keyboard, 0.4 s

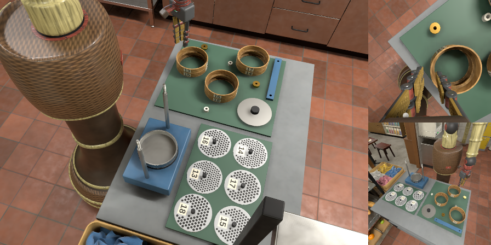R -9 849 952, 0 100 0, 63 0 -78, 26. Base. Camera 959, 0 84 54, 100 0 0

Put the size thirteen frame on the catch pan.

> a3 f30 s8 x26
